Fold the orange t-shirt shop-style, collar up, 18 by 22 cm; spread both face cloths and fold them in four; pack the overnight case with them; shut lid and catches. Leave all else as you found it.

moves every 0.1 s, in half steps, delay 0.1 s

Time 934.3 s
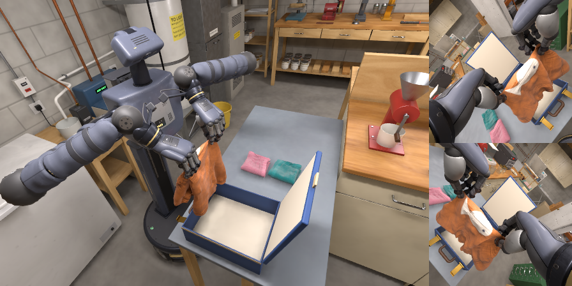C540 R467621363509600499599491489003t515539623i521558625m504557625r487552622l472553609e368602338 L484621395506600493435509575000t516459624i521444626m504445625r487450622l472449609e522588474

R518484500497500494500e510486501 L518482500497502494500
R518482500 L518482498497502494500
R516484498498500496500 L518484498498500496500
R516486498498498496500 L518486498498500496500
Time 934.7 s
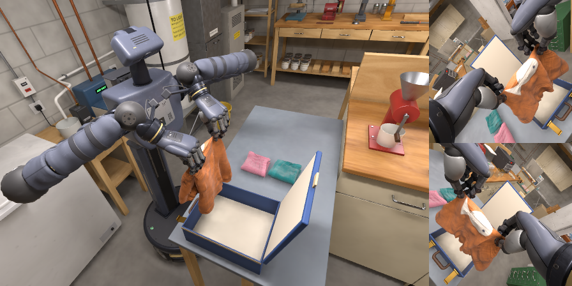C540 R471617363512599497599488490003t515539623i521558625m504557625r487552622l472553609e371600338 L488617395509599492436512576000t516459624i521444626m504445625r487450622l472449609e523587476

R510490499 L510490501
R504496500500500498500 L502496502
hold
hold
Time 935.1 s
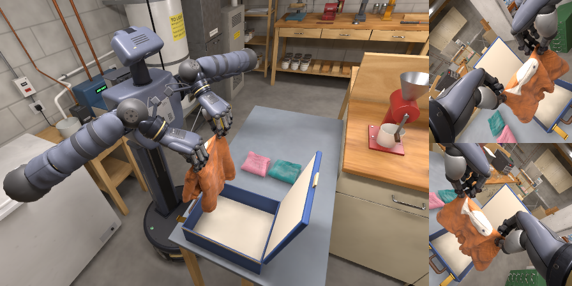C540 R474615363514599497599486491003t515539623i521558625m504557625r487552622l472553609e373599338 L490615395511599490436514575000t516459624i521444626m504445625r487450622l472449609e523586477

hold
hold
hold
hold
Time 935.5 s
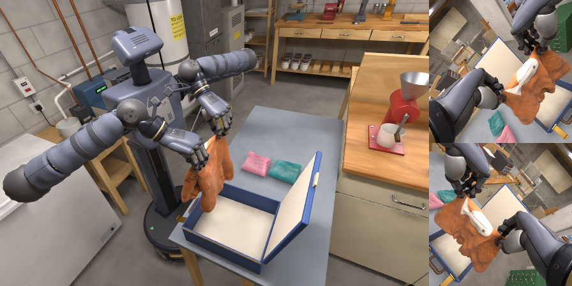C540 R474615363514599497599486490003t515539623i521558625m504557625r487552622l472553609e373599338 L490615395511599491436514575000t516459624i521444626m504445625r487450622l472449609e523586477

hold
hold
hold
hold
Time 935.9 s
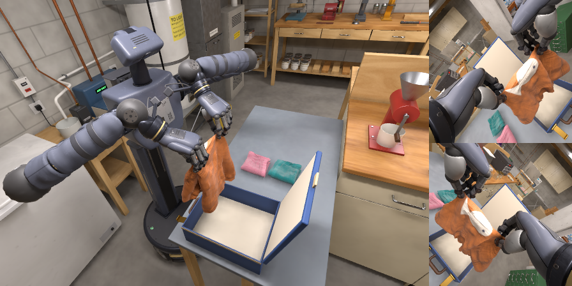C540 R474615363514599497599486490003t515539623i521558625m504557625r487552622l472553609e373599338 L490615395511599491436514575000t516459624i521444626m504445625r487450622l472449609e523586477

hold
B500500496
B500500489
B500500479
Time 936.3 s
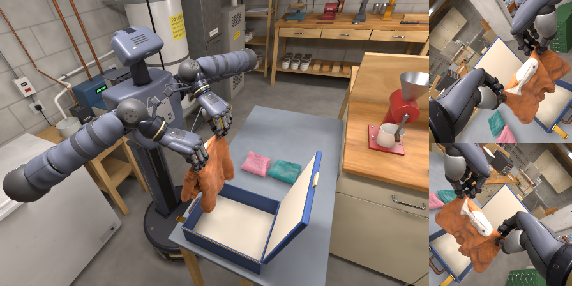C540 R473615363514599496598486490003t515539623i521558625m504557625r487552622l472553609e372599338 L490615395511599490436514576000t516459624i521444626m504445625r487450622l472449609e523586477

L498500498 B500500471
B500500463
R496498498 B500500456
B500500449
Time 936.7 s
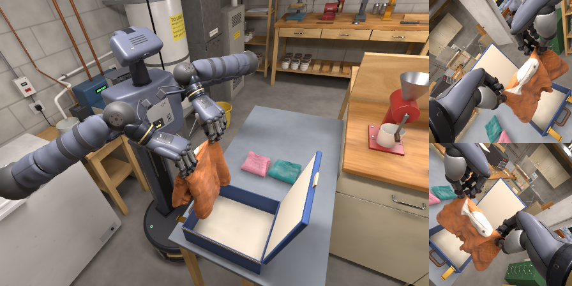C540 R464615357514599495597486482003t515539623i521558625m504557625r487552622l472553609e362599341 L483615388510599490442514580000t516459624i521444626m504445625r487450622l472449609e523587467

B500500443
R498500500 L498498500 B500500437
B500500431
B500500427
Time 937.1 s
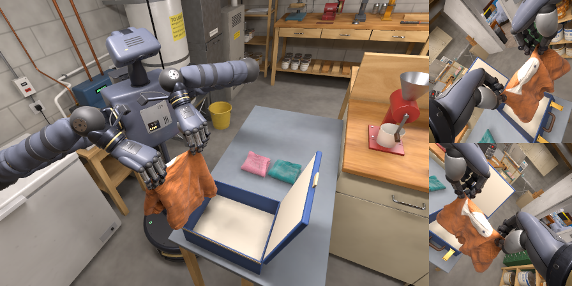C540 R441615348513599493592486464003t515539623i521558625m504557625r487552622l472553609e334599354 L466615374508599488459514590000t516459624i521444626m504445625r487450622l472449609e518586442

L498500500500502500500 B500500423
B500500420
B500500418
B500500416
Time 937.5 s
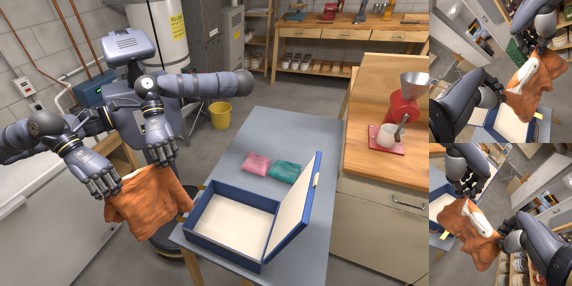C540 R415615343511599490583486446003t515539623i521558625m504557625r487552622l472553609e314599368 L444615364505599487479514597000t516459624i521444626m504445625r487450622l472449609e511587422

B500500416
B500500416
B500500417
B500500419
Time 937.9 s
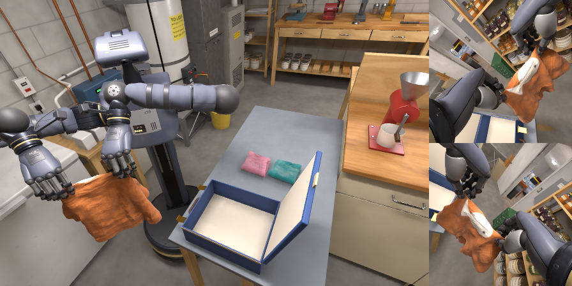C540 R378615346508599488565486425003t515539623i521558625m504557625r487552622l472553609e286599401 L412615357501599486506514599000t516459624i521444626m504445625r487450622l472449609e490587392

B500500422
B500500426
B500500430
B500500436
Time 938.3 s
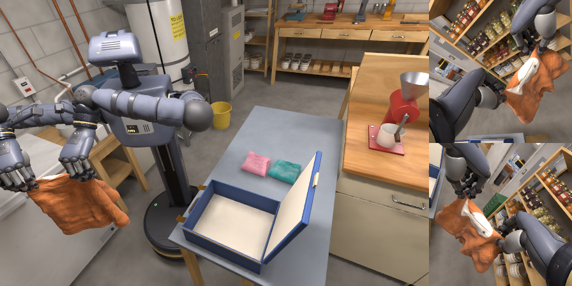C540 R352615354505599486548486414003t515539623i521558625m504557625r487552622l472553609e275599423 L388615358498599486526514595000t516459624i521444626m504445625r487450622l472449609e475587378

Rt501509497 B500500441
B500500448
B500500455
L504498500 B500500463
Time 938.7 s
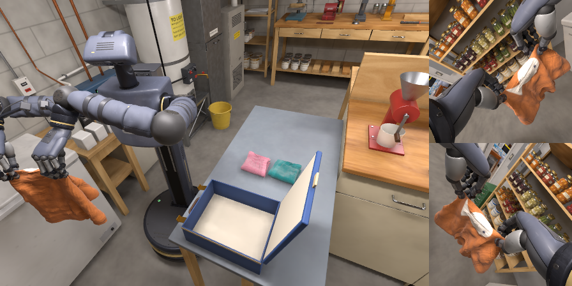C540 R332615365503599486532486406003t515539623i521558625m504557625r487552622l472553609e268599447 L368615363496599486543514589000t516459624i521444626m504445625r487450622l472449609e457587367

B500500470
B500500478
R504500498 B500500486
L504500500500498500500
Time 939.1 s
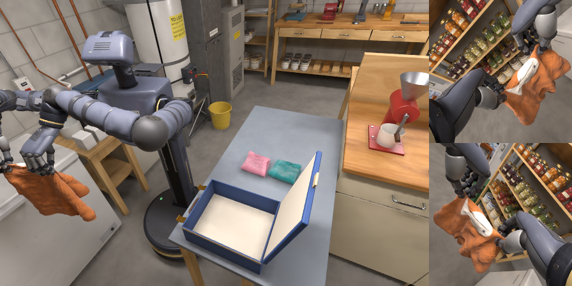C540 R322615372501599485523486404003t515539623i521558625m504557625r487552622l472553609e266599460 L358615367494599487551514585000t516459624i521444626m504445625r487450622l472449609e447587363

B495500499
B486500501
B476500500
L503496510 B467500500
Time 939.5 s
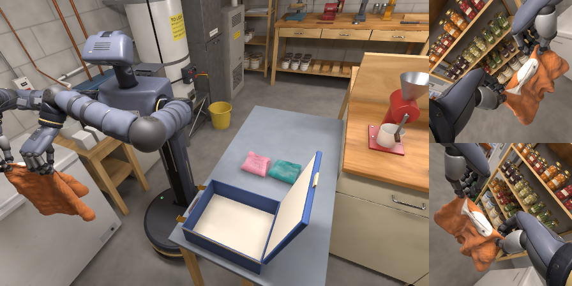C540 R322616374501599486522486403003t515539623i521558625m504557625r487552622l472553609e267599463 L358616368495599487551514585000t516459624i521444626m504445625r487450622l472449609e447586365

B459500500
B451500500
B444500500
B438500500
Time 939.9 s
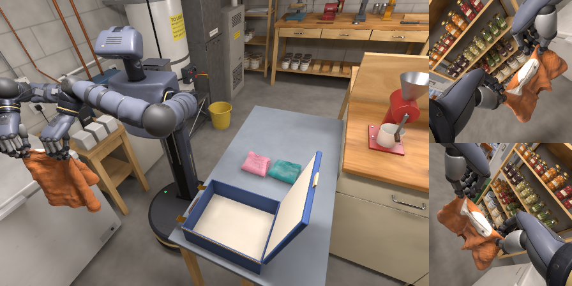C540 R328615391501599486522486403003t515539623i521558625m504557625r487552622l472553609e273599479 L363615385495599487551514585000t516459624i521444626m504445625r487450622l472449609e452587381

B434500500
B432500500
B431500500
B430500500
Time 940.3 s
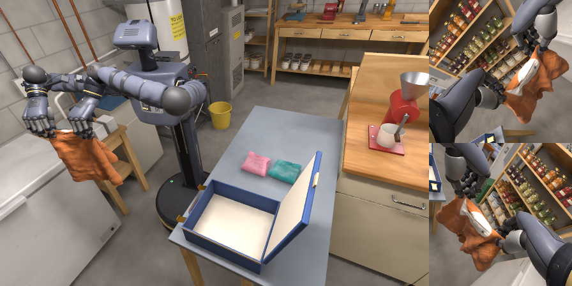C540 R337615418501599486522486404003t515539623i521558625m504557625r487552622l472553609e282599506 L372615412494599487551514585000t516459624i521444626m504445625r487450622l472449609e461587407

B432500500
B435500500
B439500500
B444500500
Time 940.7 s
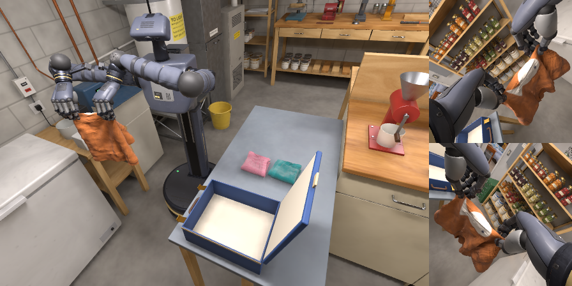C540 R346615446501599485522486404003t515539623i521558625m504557625r487552622l472553609e291599533 L382615440494599487551514585000t516459624i521444626m504445625r487450622l472449609e470587435

B451500500
B459500500
B468500500
B478500500
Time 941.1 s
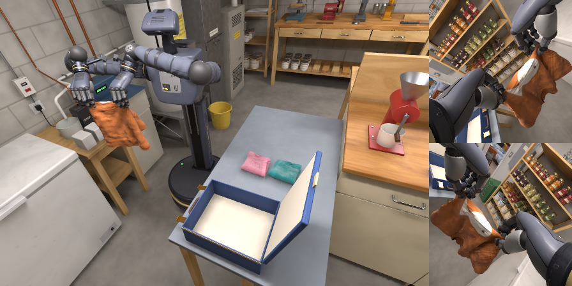C540 R353615466501599485522485404003t515539623i521558625m504557625r487552622l472553609e298599554 L389615461494599487551514585000t516459624i521444626m504445625r487450622l472449609e477587455

B487500500
hold
B500500505
B501500512
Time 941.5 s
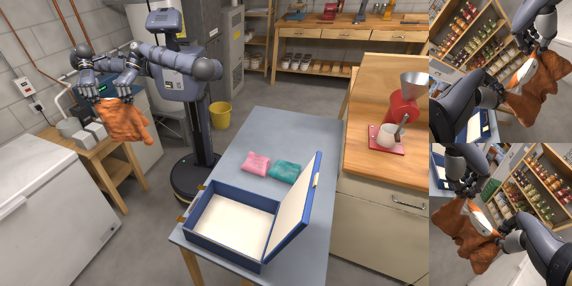C540 R355615472501599485522485404003t515539623i521558625m504557625r487552622l472553609e300599559 L391615467494599487551514585000t516459624i521444626m504445625r487450622l472449609e480587461

B500500521
R504498502 B500500529
L504498502 B500500536
B500500542
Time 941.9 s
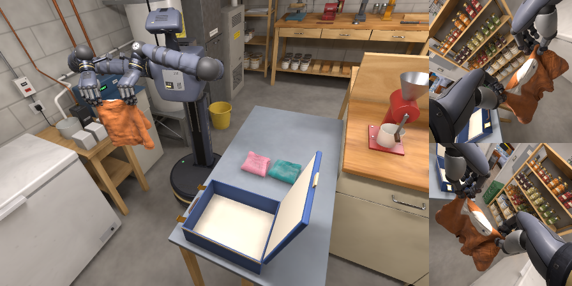C540 R361615467502599486527486405003t515539623i521558625m504557625r487552622l472553609e301599552 L397615464495599487547514587000t516459624i521444626m504445625r487450622l472449609e485587464

R502500498 L502500498 B500500548
B500500555
B500500561
R502498500 L504500502 B500500566
